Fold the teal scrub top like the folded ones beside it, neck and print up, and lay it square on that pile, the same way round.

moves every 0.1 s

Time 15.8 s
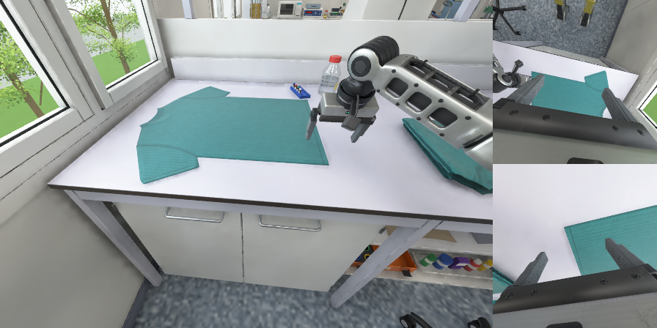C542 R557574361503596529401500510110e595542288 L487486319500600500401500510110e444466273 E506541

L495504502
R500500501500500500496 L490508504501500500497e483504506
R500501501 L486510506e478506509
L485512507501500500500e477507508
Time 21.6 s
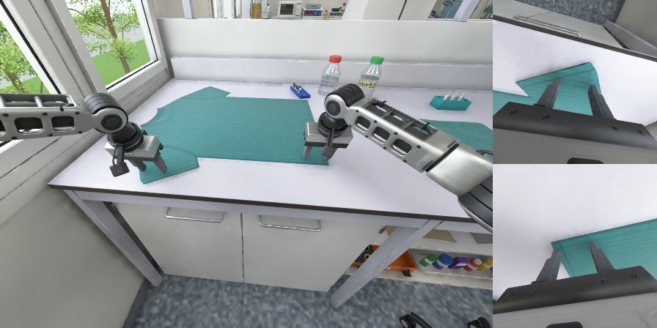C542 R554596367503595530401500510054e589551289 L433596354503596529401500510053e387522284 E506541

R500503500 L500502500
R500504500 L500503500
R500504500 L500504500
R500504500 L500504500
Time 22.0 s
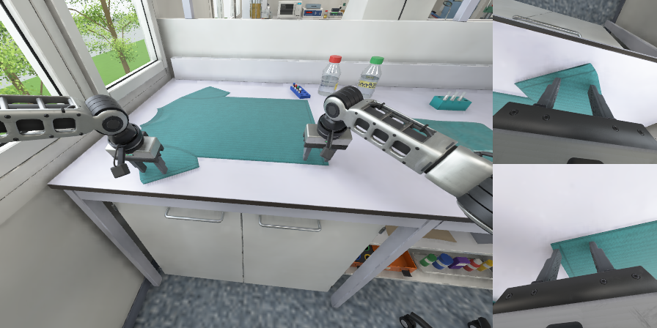C542 R554597367503595530401500510054e589552289 L433597354503596529401500510053e387522285 E506541

R500503500 L500503500
R500504500500500500497 L500503500
R500504500500500500509 L500503500
R500505499 L500504500
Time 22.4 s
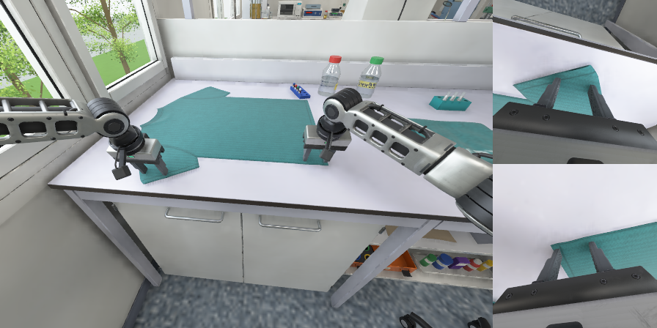C541 R554598368503595530401500510053e588552289 L433598354503596529401500510053e388522285 E506541

L500505500
hold
R500506500 L499504500
hold
R500505500
L500504500
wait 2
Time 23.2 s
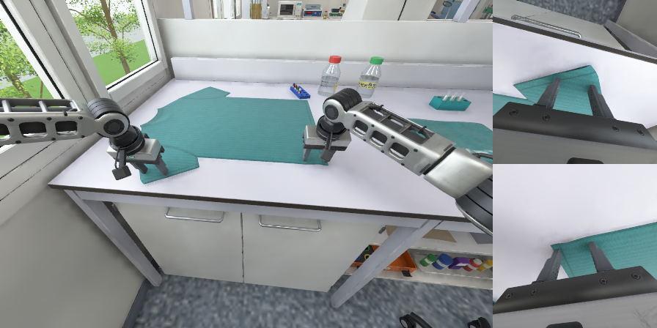C541 R554598368503595530401500510053e588552289 L433598354503595530401500510053e387523285 E506541

R500505500499500500493 L500504500500500500493
hold
hold
L499505500
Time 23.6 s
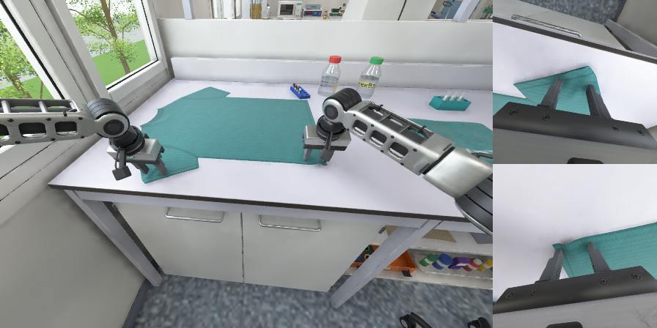C541 R554598368503595530401500510046e588552289 L433598354503595530401500510046e387523285 E506541

R500504500500500500494 L499505500499500500494
hold
R500505500
hold
R501505500499500501494 L499504499499500500494
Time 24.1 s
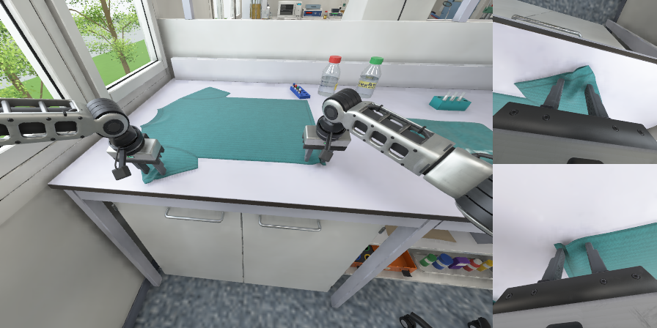C541 R554598368503595531401500510040e588552289 L433598354504595530401500510040e387523285 E506541

hold
R501505500499500500500 L500505500
hold
R500505500499500500494 L499505499500500501494
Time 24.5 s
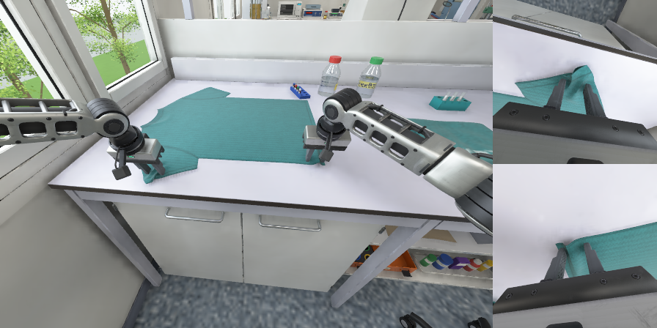C541 R554598368503595530400500510029e588552289 L433598354504595530401500510029e387523285 E506541

hold
hold
hold
R501505500500500500494 L499505500499500500494
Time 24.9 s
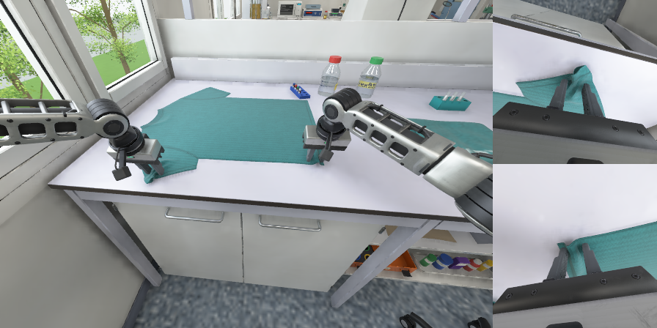C541 R554598368503595530400500510023e588552289 L433598354503595531401500510023e387523285 E506541

hold
hold
hold
R500505500499500500494 L499505499499500501494
hold
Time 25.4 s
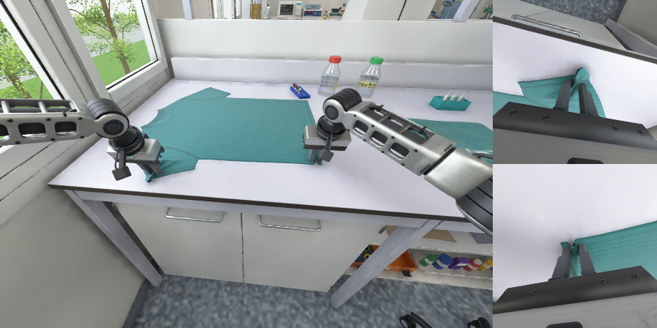C541 R554598368503595530400500510017e588553289 L433598354503595530401500510017e387523285 E506541

L499505500499500500500
hold
R500506500499500500493 L499505499499500500494
hold
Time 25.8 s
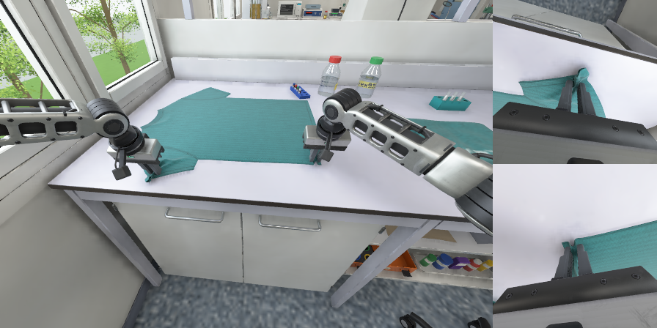C541 R554598368503595530400500510011e588552289 L433598354504595530401501510012e387523285 E506541

hold
hold
R500505500500501500496 L499505499499500501496
hold
R501505500499500500500
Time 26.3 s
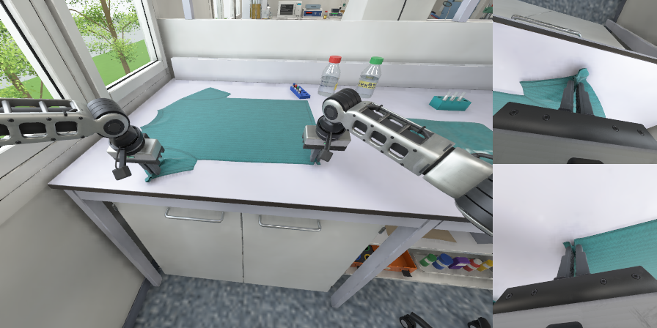C541 R554598368504595531401500511006e588552289 L433598354503595530401500510006e387523285 E506541

hold
hold
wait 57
R499503499 L500503499
R498501498499500500500 L502501498498500500500
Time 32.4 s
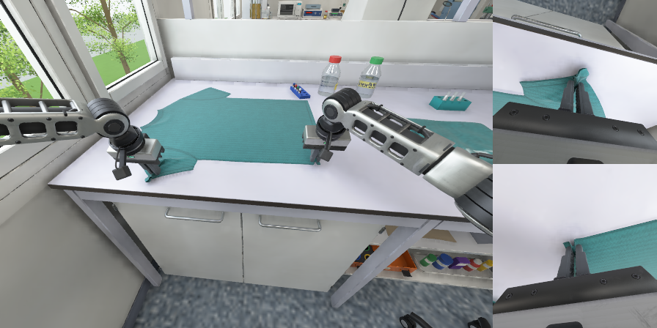C541 R553598367503595530401500510006e588552289 L433598354503595530401500510006e387523285 E506541

R497499498498500501500 L504498497497500500500
R497497497 L504496496
R497495496499500500500 L504494496498500501500
R497494496498500500500 L504493496498500501500
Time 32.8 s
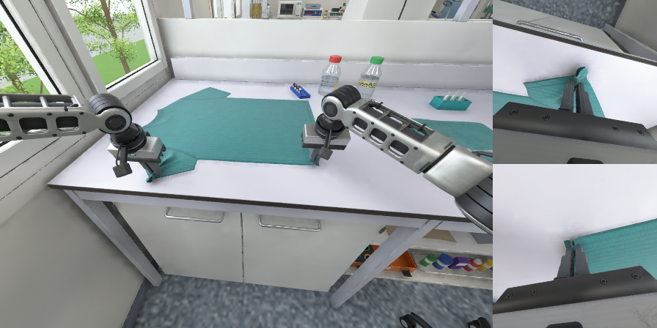C542 R552596366503596528401500510006e588552289 L435596352502596526401500510006e388522285 E506541

R496495496 L504493495497500500500
R497496495498500500500 L504495493497500500500
R498497493498500500500 L503496491496500500500
R499498491497500501500 L503496490496500500500
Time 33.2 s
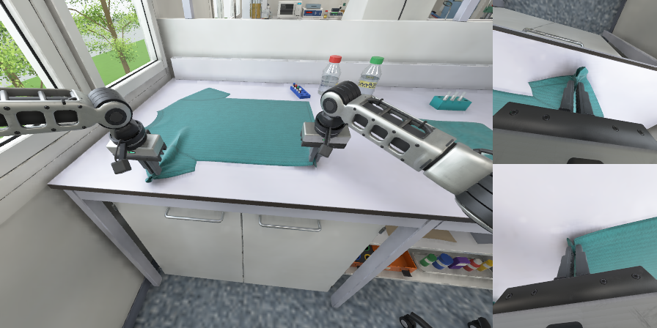C542 R551595363503597525401500510005e588551290 L436594349502598521400500510006e388521285 E506541

R499499489497500501500 L503496488496500500500
R499499486497500500500 L503496486496500501500
R500499484497500500500 L503497484495500501500
R501499482496500501500 L504497483495500500500
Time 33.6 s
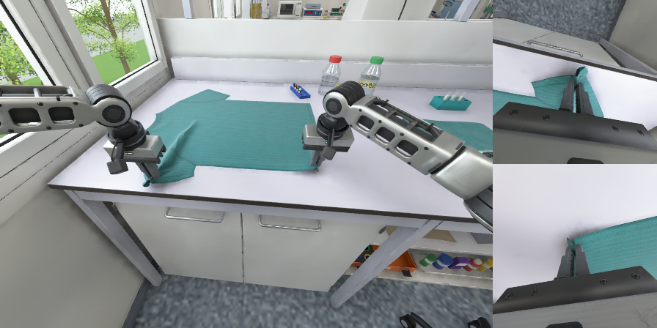C542 R551594358502598521401500510005e590552288 L438592343501599516401500510006e388520285 E506541

R502499480496500501500 L504497482495500500500
R502499478496500500500 L504497481494500501500
R503499477496500500500 L504497480494500501500
R502499477496500500500 L505498480495500500500e499494497
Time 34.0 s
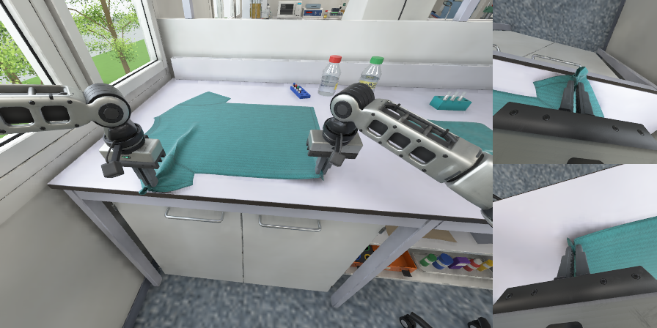C542 R552593348501599515401500510005e595553285 L439591334501600507400500510006e387520283 E506541

R502499477497500500500 L504498480495500500500e499495497
R503500477496500501500 L504497480494500501500
R503500478496500501500 L504497480494500501500
R502499479496500500500 L504498481494500500500
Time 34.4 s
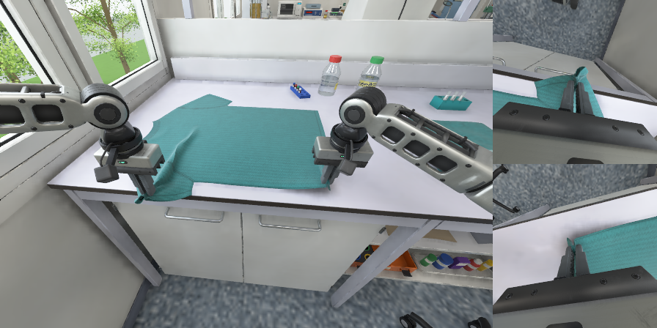C542 R553593338500599510401499510005e599554281 L441589326500600499401500510006e386518282 E506541

R501499480496500500500e508498494 L504498481494500500500
R502499481496500500500 L503498481494500501500
R502499481496500501500 L503497482495500501500
R501500481496500501500 L503497482495500500500
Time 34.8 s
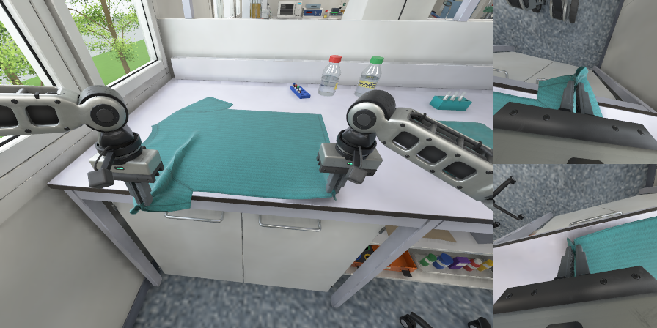C542 R553593330500600504401499510005e603554278 L443588318499600491401500510006e386518282 E506541

R501500482496500500500e508494495 L503497482494500500500
R502499482496500500500e509490495 L502498483494500501500
R502499483496500500500e509493494 L502498484495500501500
R502500483496500501500 L502498484495500500500
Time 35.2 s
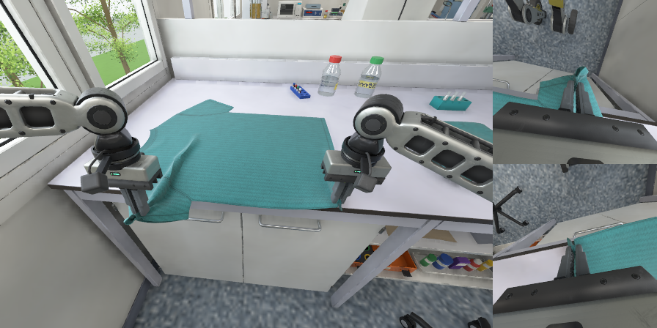C542 R554593323500600500401500510005e607552275 L443588311498599485400500510006e385518281 E506541

R501499484496500501500 L502498484495500500500
R501499485497500500500 L501498485495500500500
R501499486497500500500 L501499486495500501500
R502500487497500500500e506495495 L501499487496500501500
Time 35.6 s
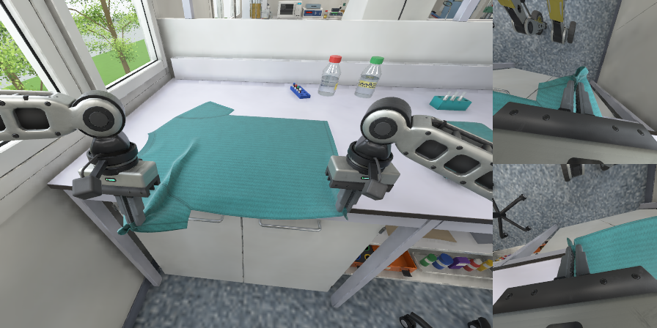C542 R555592316499600494401500510005e609552273 L444587304497597477400500510006e385518280 E506541

R502500488497500500500e507493495 L502499488497500500500
R501500489498500500500e506493496 L501499489497500500500
R501499489498500501500 L500499490497500500500
R501499490498500501500 L501499491497500500500
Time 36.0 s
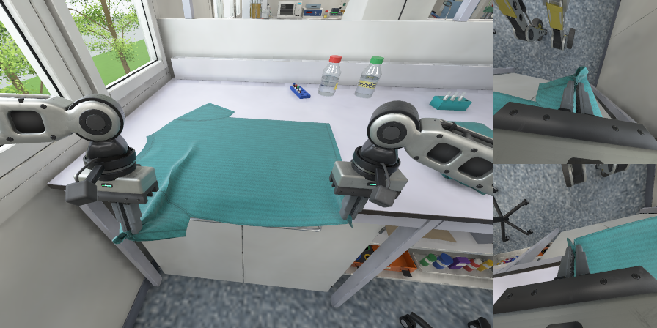C542 R555592311498600491401499510005e611549271 L444586299497596473400500510006e384518280 E506541

R501500491498500500500 L501499492497500500500
R501501493498500500500 L501499493
L500500496499500500500
L500500499
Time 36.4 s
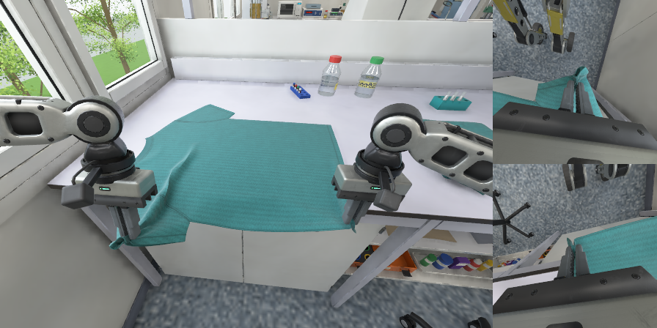C542 R555592309498599490401499510005e612549270 L445586297497595470400500510006e384518280 E506541

hold
hold
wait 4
R500498500499500500500 L500495501
R501497500498500500500 L500489503499500500500
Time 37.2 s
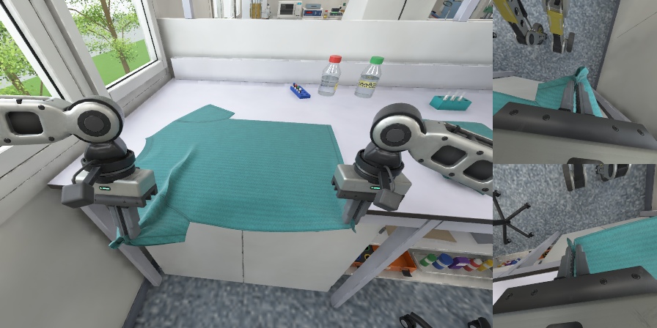C542 R555592309498599489401499510005e612549270 L445585297497595470400500510006e384518280 E506541

R502496501496500500500 L500485505
R502495502495500500500e498493505 L501483507499501501500e504490503
R502494502495500500500e498490506 L501481509e506488504
R502494502494500500500e498490506 L501480511499500500500
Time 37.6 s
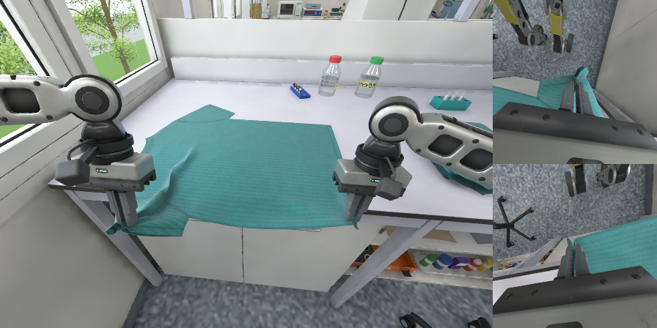C542 R556590309498598483401500510005e611547272 L445578300496595469401500511006e386515280 E506541

R502494502493500501500e497492506 L501480513499500500500
R502494503494500501500e497491506 L501480514498500500500
R503494504494500500500e496491507 L501481516
R502494504494500500500e495493507 L501483518499500500500
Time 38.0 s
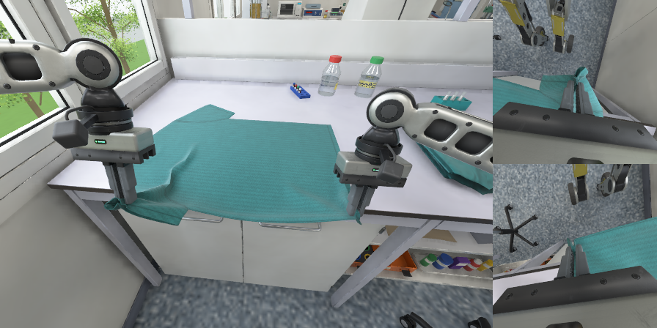C542 R557587310497596473401500510005e610543275 L445569306497594467401500510006e389511283 E506541

R502495504494500501500e495493507 L502485519499500501500
R502496505494500501500e495492507 L502487519
R502496505495500500500e495495506 L502489519499500500500
R501496504496500500500e496493505 L501490518
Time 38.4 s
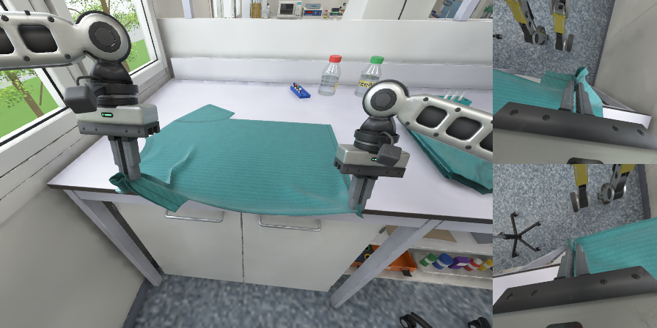C542 R558585312497594465401500510005e607540278 L446563315496594466401500510006e393508287 E506541

R501497503497500500500e497493504 L501493515499500500500
R501498503497500500500e497493504 L501495511
L501498506
hold
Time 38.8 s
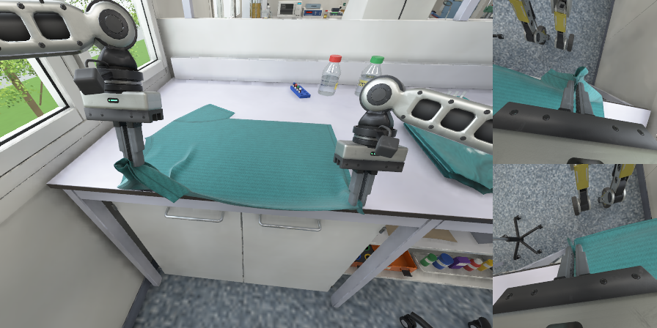C542 R558584314496592461401501510005e606537279 L447561320496593465401500510006e396507289 E506541

hold
L500500500
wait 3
B501500500
B509500500
B523500501
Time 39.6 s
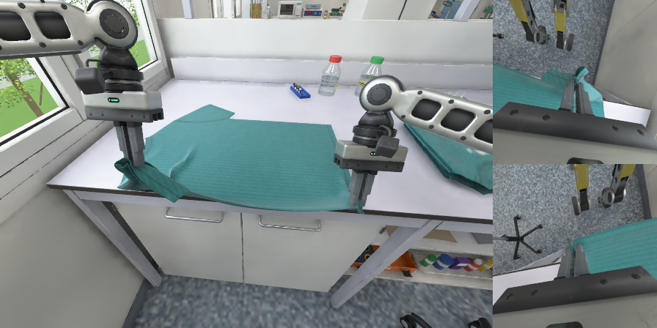C541 R558584314497592462401501510005e606537280 L447560320496594465401500510006e397507290 E506541

B539500501
B550500501
B555500500
B552500500
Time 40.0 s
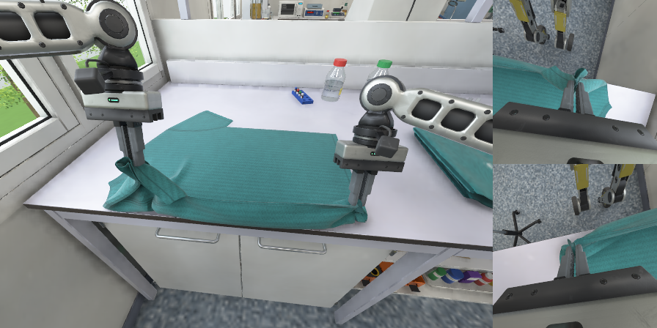C542 R558584314496592461401501510005e606537279 L447561320496594465401500510006e396507289 E506541

B543500500
R500499499 B529500501
B513500501
hold
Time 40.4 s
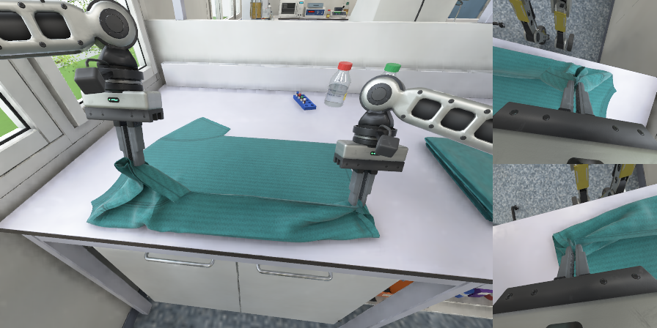C542 R558584313496592461401501510005e606537279 L447561320496593464401500510006e396507289 E506541

hold
hold
hold
hold
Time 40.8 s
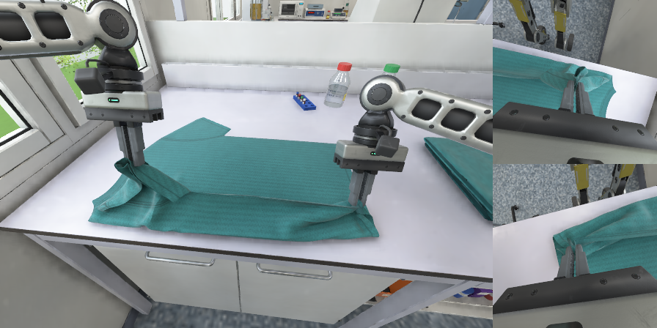C542 R558584313496592461401501510005e606537279 L447561320496593465401500510006e396507289 E506541

hold
hold
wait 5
R500501500 L500502504
R500502500499500500500e500496500 L501504508
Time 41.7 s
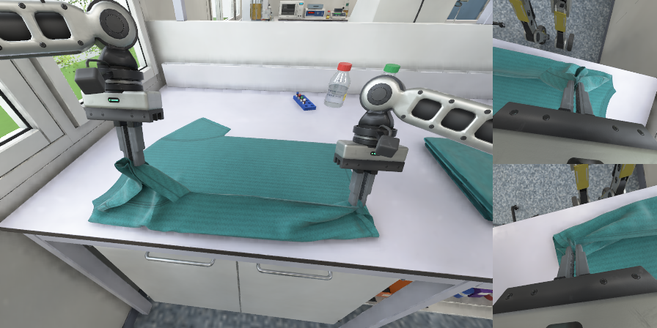C541 R558584314496592461401501510005e606537279 L447561320496594465401500510006e397507290 E506541

R500503501498500500500e499495501 L501506511
R501503501498500500500e499495501 L501507512
R501503500498500501500e498496503 L501508514
R500503500498500501500e498495503 L501509515500500500500
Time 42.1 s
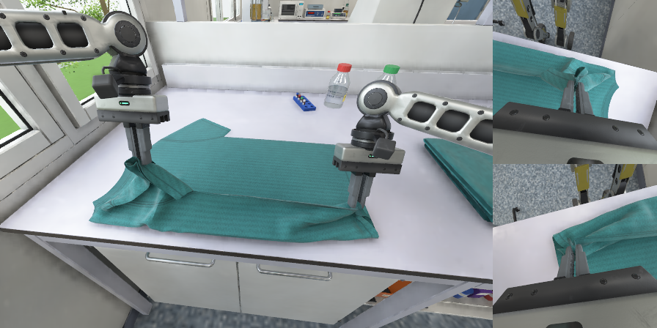C541 R559585314496591459401500510005e606535280 L447564325496593465401500510006e400508293 E506541

R500504501497500500500e496497504 L501511516
R501504501497500500500e496497504 L502511518
R501505500497500501500 L502513518499500500500
R501505501497500501500 L501514518
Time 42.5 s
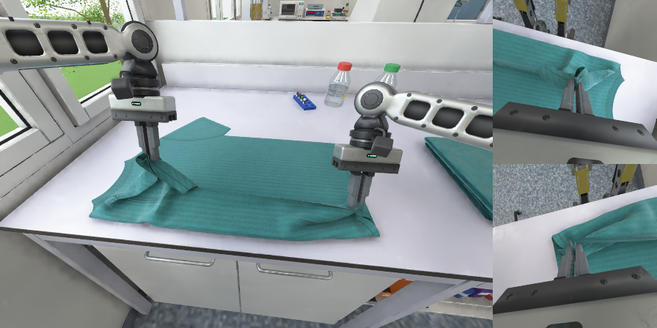C541 R559586314495589455401500511005e605533281 L448568333496593464401500510006e405510297 E506541

R501505501497500500500 L501515519
R501505501497500500500 L502516519
R501505501497500500500 L502516518
R501506501497500501500 L502516518
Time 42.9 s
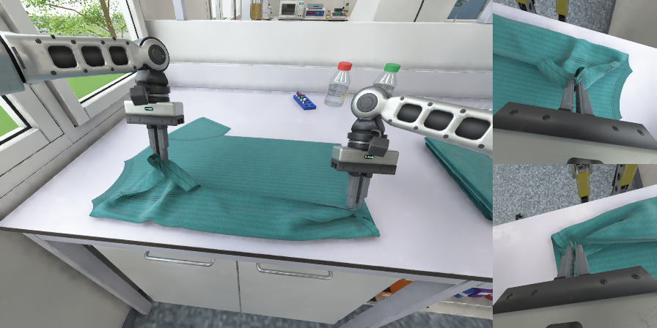C542 R559588314495587451401500511005e603535283 L448575341496593463401500510006e410515302 E506541

R501506501498500501500 L501517517500500500500
R501505501498500500500 L501518516499500500500e517509510
R500504501498500500500 L501517515
R500504501498500500500 L502517514
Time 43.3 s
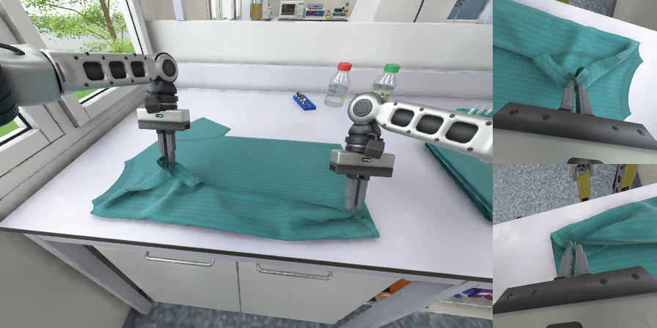C542 R559591315494585448401500510005e602536284 L449583348496592462401500510006e418519306 E506541

R501505500498500500500 L501517513
R501504500498500500500e497497503 L501515512
R500504501498500500500e497496502 L501513510500500501500
R500503501e496497504 L501512508
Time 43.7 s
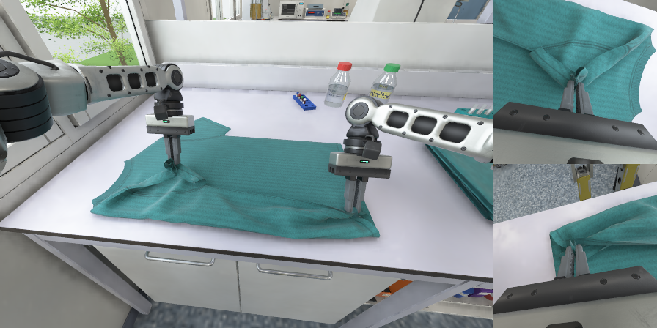C542 R560593315494583445401500511005e600536285 L450589353496592462401500510006e424525309 E506541

R500503500499500500500e497499503 L500511507
R501502500 L500509506500500500500
R501501500499500500500
hold
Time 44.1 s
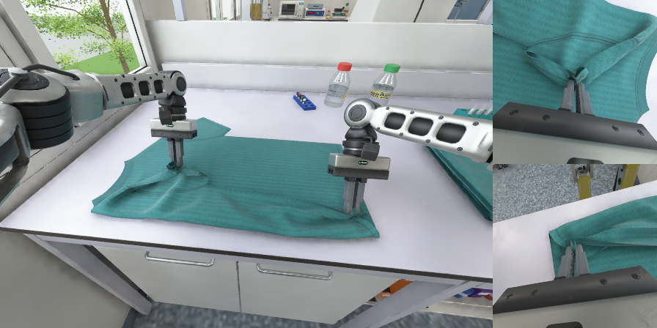C542 R560594315494583444401500511005e600536285 L450593355496592461401500510006e428528310 E506541

L500500500
hold
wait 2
R500498498 L500496498
R500496497 L499493495
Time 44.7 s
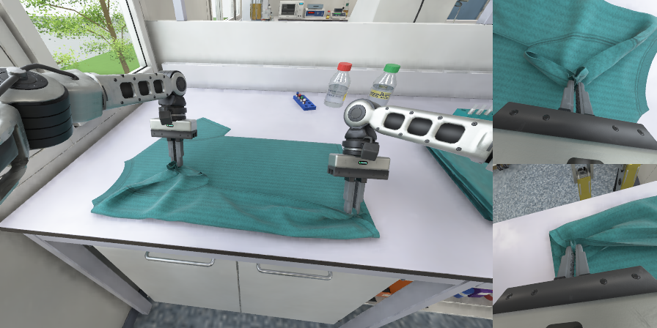C542 R560594315494583444401500510005e600536285 L450593355496592461401500510006e427527310 E506541

R500494495 L499489493499500500500
R500493494 L499488491
R500492493 L499487489499500500500
R499491492 L498485488499500500500
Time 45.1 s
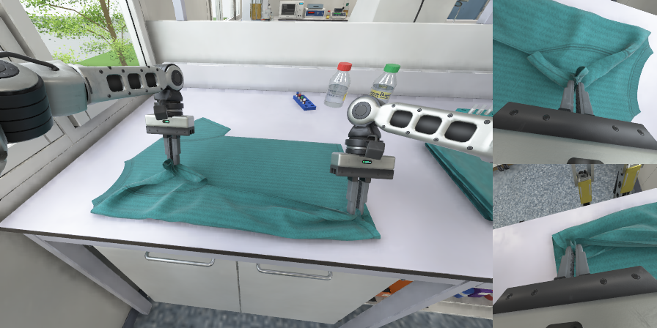C542 R560591312494583444401500510005e602535283 L449588351496592461401500510006e422524308 E506541

R499491491 L498484486498500500500
R500491490 L499483485
R500492489 L498484484e486486493
R499494488 L498483482498500500500
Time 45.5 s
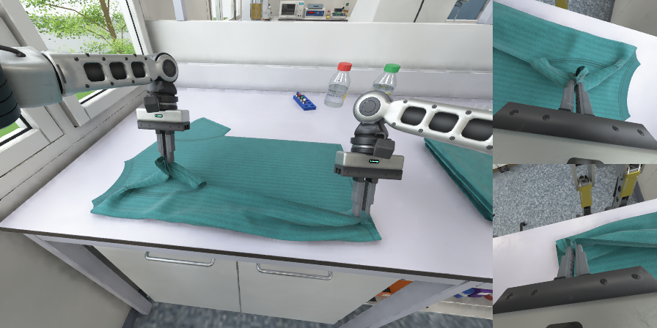C542 R560587309494583444401500510005e605533281 L449581346496591459401500511006e416519305 E506541

R499496488500501501500 L498484481
R500497488 L498485480498500500500
R499498487 L498486479
R499498486 L498486479
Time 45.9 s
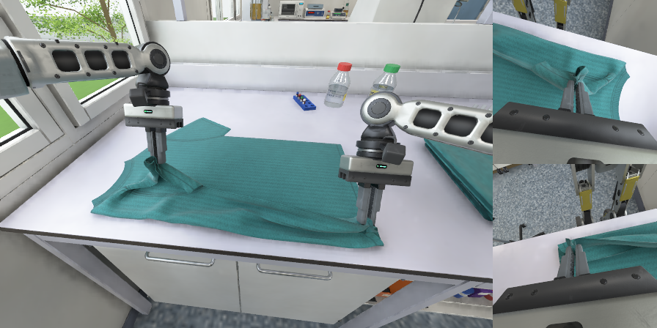C542 R559586303493583444401499511005e608533278 L447574336495590457401500511006e409515301 E506541

R499499486 L498488479499500500500
R499499486 L498489479498500500500
R499499486 L498489479e488492489
R499499487 L497490480
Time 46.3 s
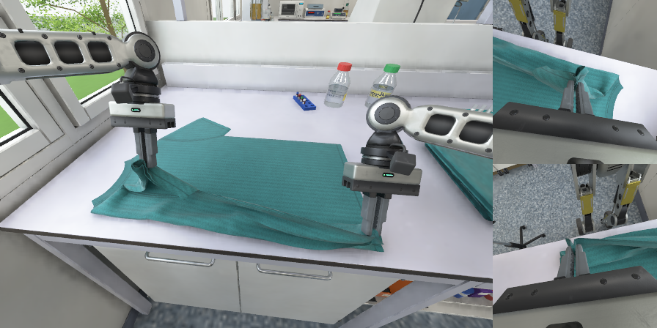C542 R559585297493583444401500511005e611533274 L447569327495590456401500511006e403512296 E506541

R499500488 L498492481499500500500
R499500489e504495496 L498493482
R499500490e503496496 L498494483498500500500
R499499491 L498495485
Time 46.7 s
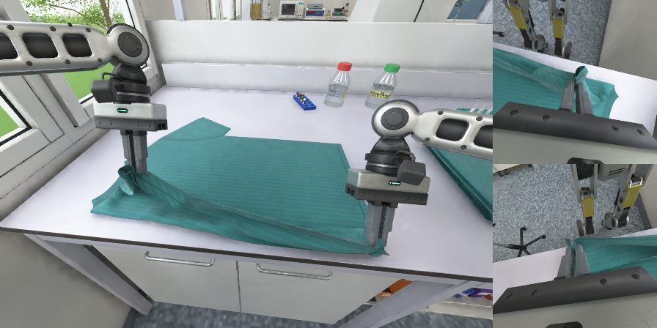C542 R558585292493583444401500511005e613532272 L446566319495589455401500511006e398510292 E506541

R500500492 L499496487
R500500493 L499497490
L499498494
hold
